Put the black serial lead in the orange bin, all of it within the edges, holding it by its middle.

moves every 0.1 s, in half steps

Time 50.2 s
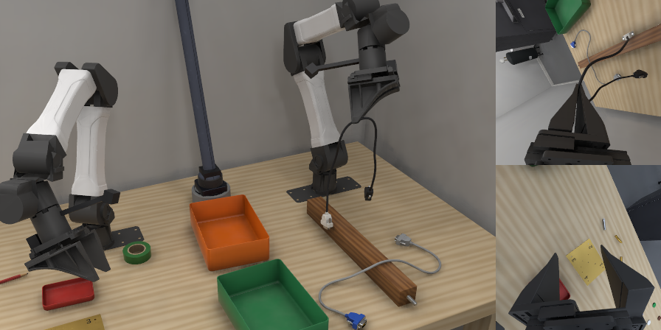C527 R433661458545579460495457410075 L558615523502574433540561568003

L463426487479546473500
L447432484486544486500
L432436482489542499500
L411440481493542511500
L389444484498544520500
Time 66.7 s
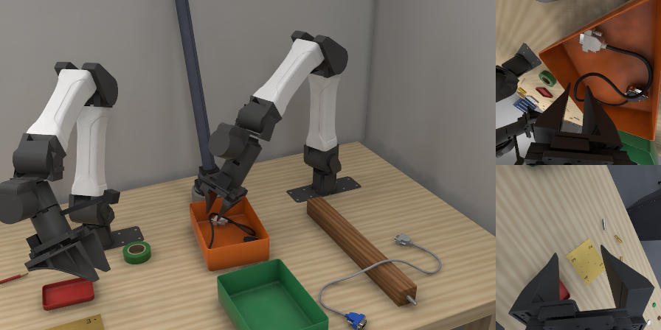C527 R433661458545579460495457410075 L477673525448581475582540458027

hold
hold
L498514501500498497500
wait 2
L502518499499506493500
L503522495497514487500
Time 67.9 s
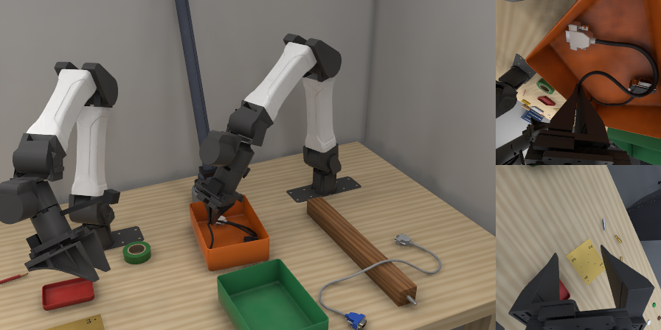C527 R433661458545579460495457410075 L477677522453586479578529444003

L523526475481552459500
L527530477481552456500
L529530475481552456500
L529528475481552456500
L528526474481552456500
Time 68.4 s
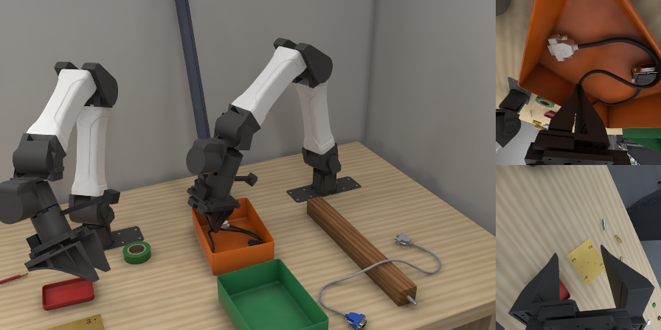C527 R433661458545579460495457410075 L479680519465592482565510424003

L528524474481554456500
L525524474481554456500
L525524474482552457500
L525522474483548459500
L522518476486542465500
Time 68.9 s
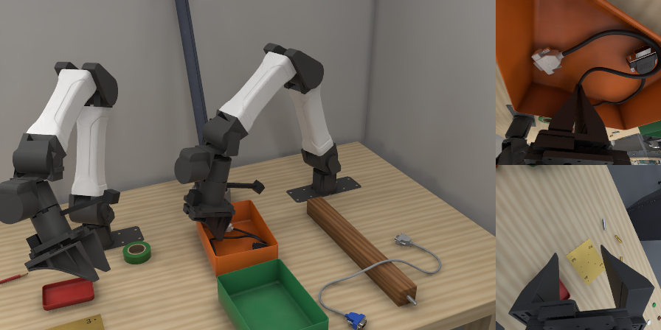C527 R433661458545579460495457410075 L482684516478596482544493411003

L519514479487534469500
hold
L511504485491518484500
hold
hold
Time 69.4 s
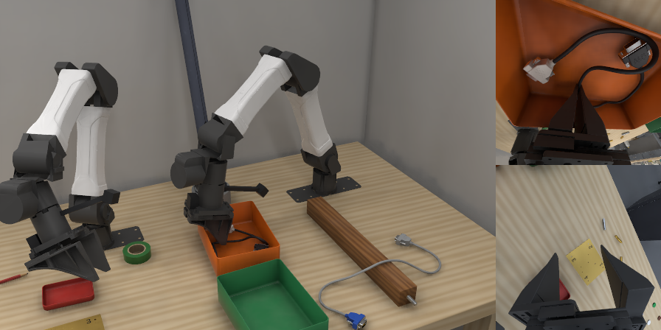C527 R433661458545579460495457410075 L483685515484597480533487407003

hold
L502502493496504493517
hold
hold
hold
hold
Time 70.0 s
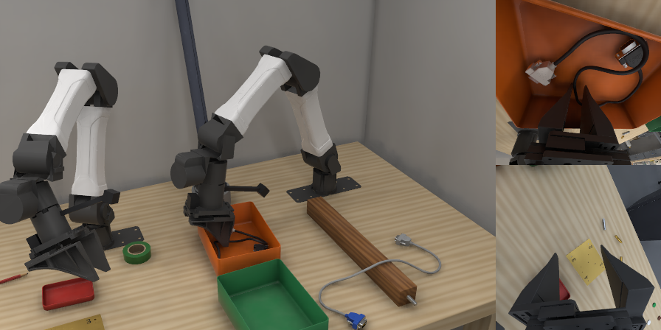C527 R433661458545579460495457410075 L484685515485597480532486406020

hold
hold
hold
hold
L498502494
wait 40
L499502496499502496522
L500500497
L501492502497502497530
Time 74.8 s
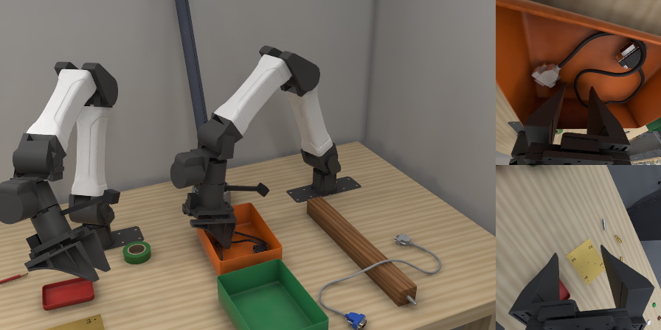C527 R433661458545579460495457410075 L484685515485597480532485406053

L504474507
L507452515496502498504
L511416519493504501500
L514378522488504505500
L522346526481504508500
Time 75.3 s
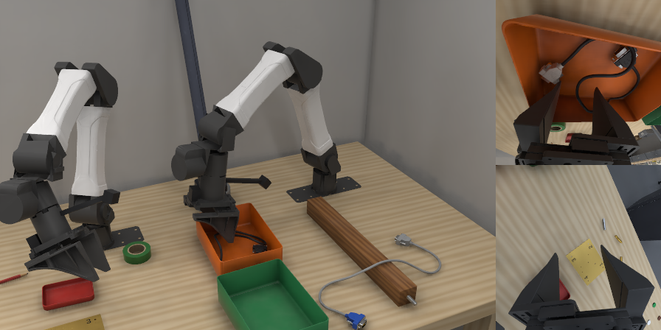C527 R433661458545579460495457410075 L486679517486597479531484406059

L532328531476504512505
L552332540473504512500
L577348550473504512500
L595366556474504509500
L603386559477506507500
